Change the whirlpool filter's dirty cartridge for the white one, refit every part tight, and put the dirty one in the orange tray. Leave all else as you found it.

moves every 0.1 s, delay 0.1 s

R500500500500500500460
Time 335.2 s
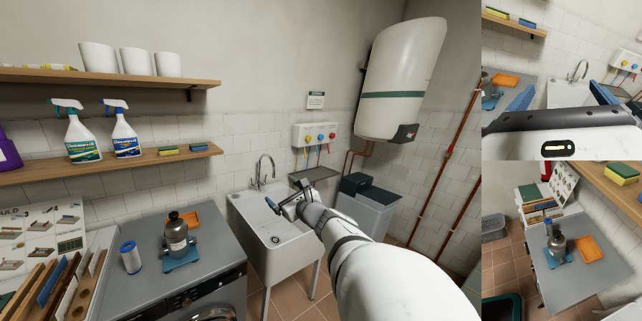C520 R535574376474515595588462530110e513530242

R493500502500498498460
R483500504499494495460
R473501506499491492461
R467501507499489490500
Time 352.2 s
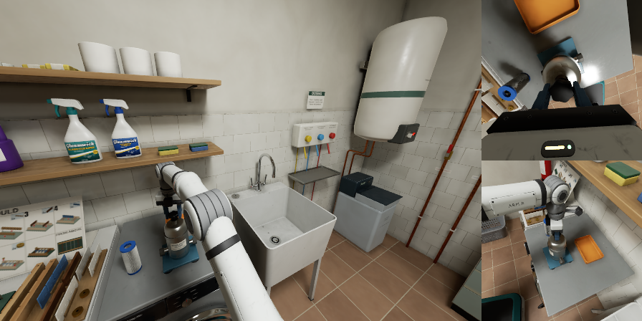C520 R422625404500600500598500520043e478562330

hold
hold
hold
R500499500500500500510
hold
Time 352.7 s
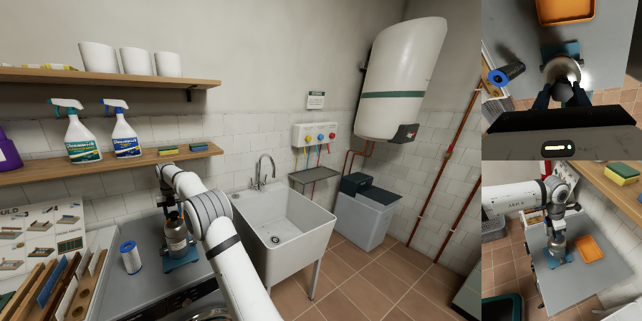C520 R422625404500600500592500538043e478562330

hold
hold
R500500500500512500500
R500500500500534500500
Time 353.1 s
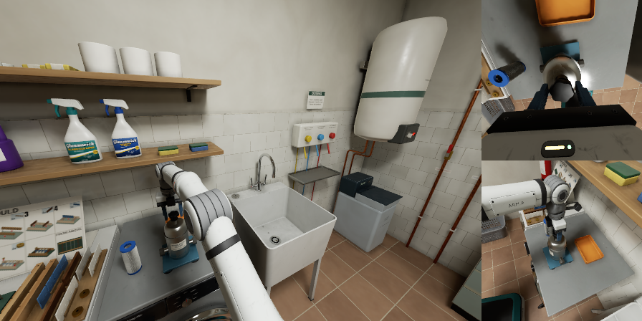C520 R422625404500600500592500538053e478562330

R500500499500549500500
R500500499500554500500
R500500500500554500500
R500500500500554500500
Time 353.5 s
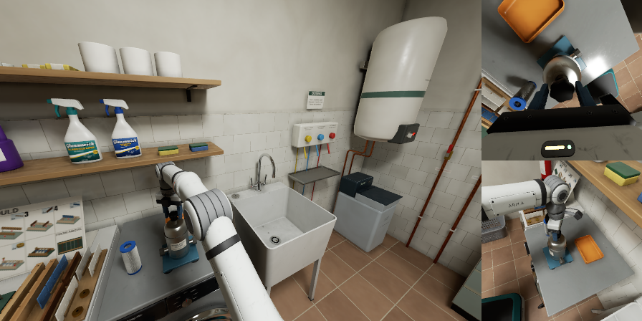C520 R422625404500600500597500475053e478562330

R500500500500554500500
R500499500500554500500
R500499500500554500500
R501500500500554500500
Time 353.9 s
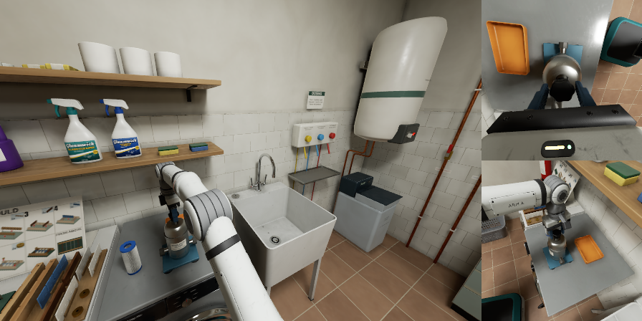C520 R422625404500600500548500412053e478562330

R501500499500554500500
R500500499500554500500
R500500500500554500500
R500500500500555500500
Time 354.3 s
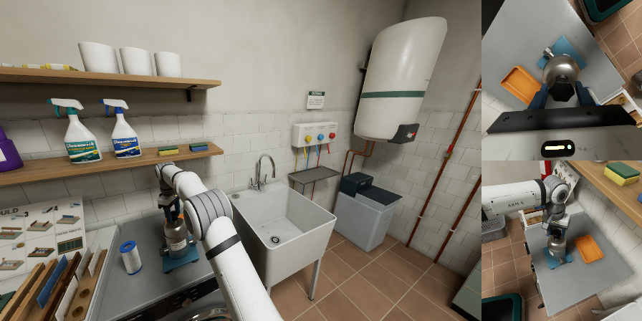C520 R422625404500600500468500405053e478561330

R500500500500555500500
R500499500500554501500
R500500500500554501500
R501500500500554500500
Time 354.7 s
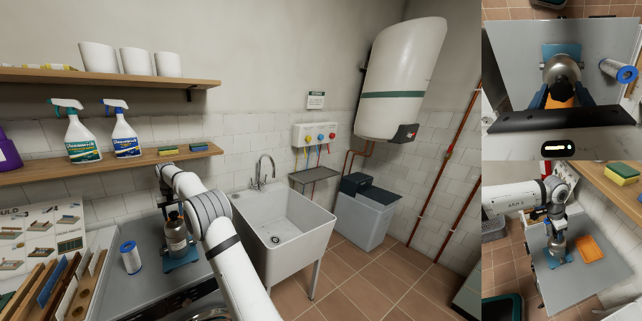C520 R422625404500600500409500459053e478561330

R500500499500554500500
R499500500500554500500
R500499500500554500500
R500500500500554501500
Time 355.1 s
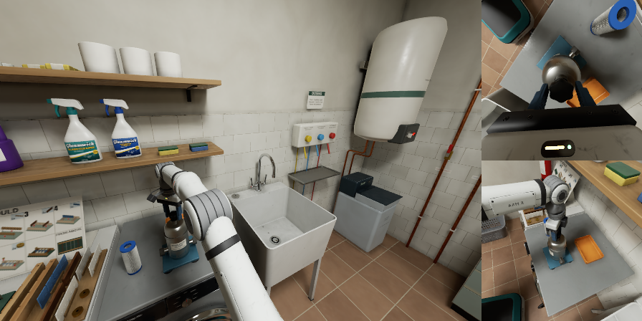C520 R422625404500600500408500539053e478562330

R500499500500554501500
R501499499500554500500
R500500500500554500500
R500500500500554500500
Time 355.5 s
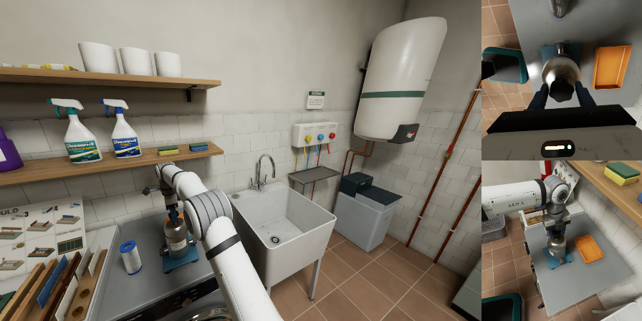C520 R422625404500600500466500594053e478562330

R500500500500554500500
R500500500500554500500
R500499500500542500500
R500499500500520500500
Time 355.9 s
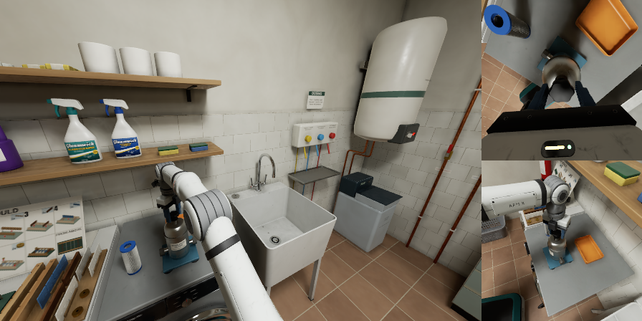C520 R422625404500600500553500585053e478562330

hold
hold
R500500499500500500460
R500500499500500500460
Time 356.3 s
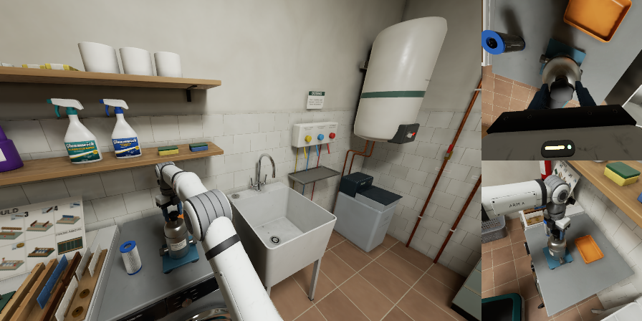C520 R422625404500600500561500579053e478562330

R500499500500500500460
R500499500500500500460
R500499500500496500490
R500499500500477500490
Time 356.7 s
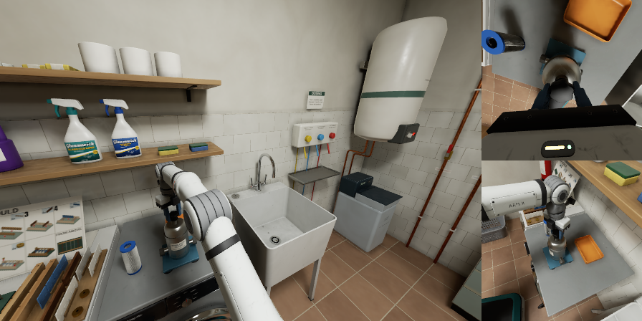C520 R422625404500600500561500579043e478562330

R500499500500457500490
R500499500500448500500
R500499500500446500500
R500499500500445500500
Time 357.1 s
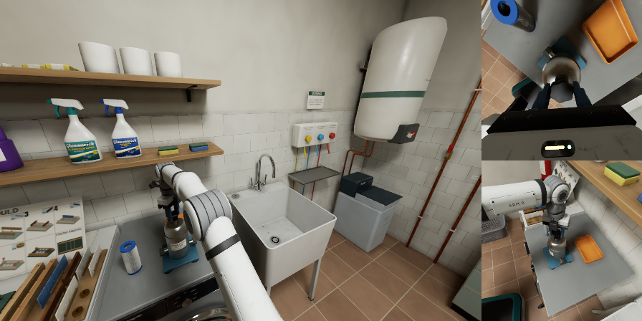C520 R422625404500600500501500600043e478562330

R500499500500446500500
R500499500500446500500
R500499500500446500500
R500499500500446500500
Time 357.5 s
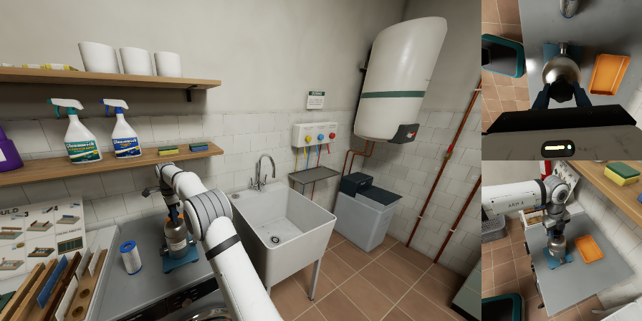C520 R422625404500600500435500576043e478562330

R500499501500446500500
R500499501500445500500
R500499501500445500500
R500499501500446500500
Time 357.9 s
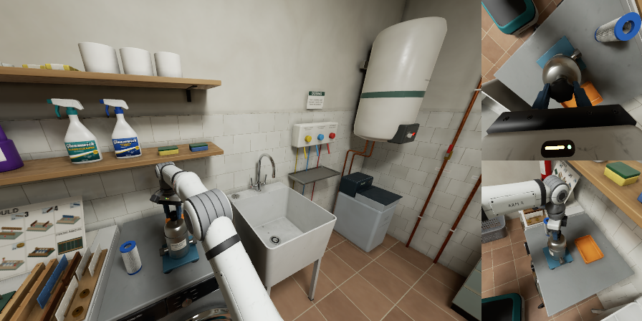C519 R422625404500600500400500504043e478561330

R500499501500446500500
R500499501500446500500
R500499501500446500500
R499499500500446500500
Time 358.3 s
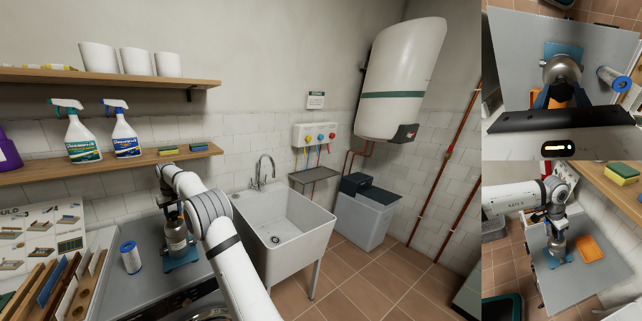C519 R422625404500600500437500423043e479561330

R499499500500446500500
R499499500500446500500
R499499500500445500500
R499499500500445500500
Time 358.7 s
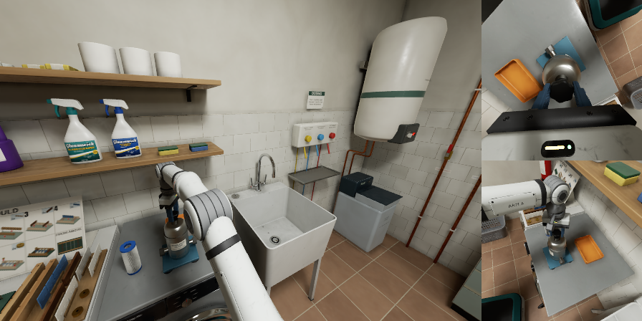C520 R422625404500600500503500400043e478562330

R499499500501446500500
R499499500501446500500
R499499500500446500500
R499499500500446500500
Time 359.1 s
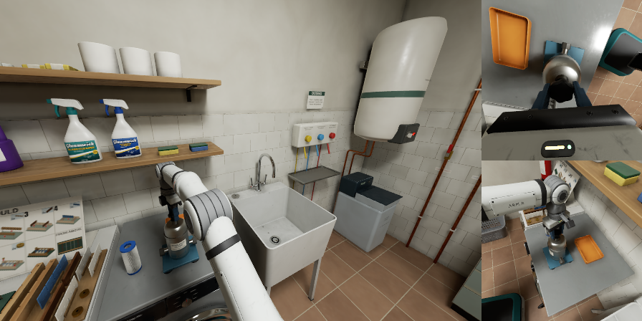C520 R422625404500600500576500435043e478562330

R500499500501446500500
R500499500501446500500
R500499500500449500500
R500499500500468500500
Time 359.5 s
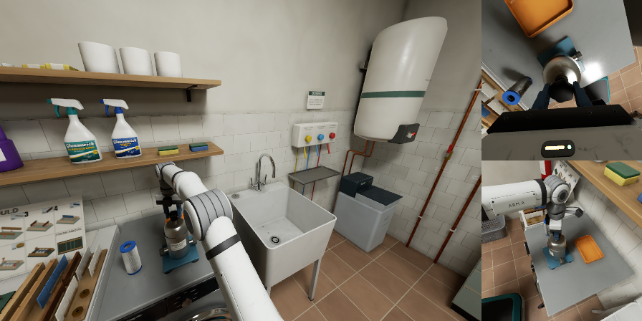C520 R422625404500600500599500511043e478562330

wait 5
R500498500
hold
hold
R500498500500500500510
hold
